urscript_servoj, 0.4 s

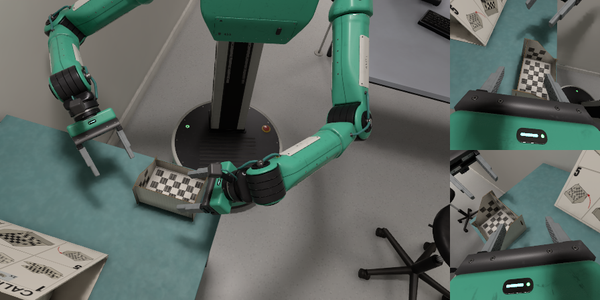R joints -6 54 10 123 -108 55 -13, 543 -365 150, 69 47 -56, 56 -83 -1, 80. L joints 58 3 -54 72 -92 74 -53, 613 -181 144, -20 -77 -61, -97 25 0, 80. Torso joints 642. Camera 962 -167 879, -53 9 -84, 3 100 9
servoj([-0.1076, 0.9491, 0.1748, 2.1461, -1.8812, 0.9593, -0.2309]) # right
rq_move(69) # right
servoj([1.0095, 0.0469, -0.9346, 1.2507, -1.6094, 1.2836, -0.9243]) # left
rq_move(69) # left
set_torso([0.642])

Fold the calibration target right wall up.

servoj([-0.1369, 0.9714, 0.2681, 2.2314, -1.9138, 1.0306, -0.0981]) # right
servoj([0.9504, 0.2413, -0.8638, 1.5926, -1.6910, 1.2348, -0.6158]) # left
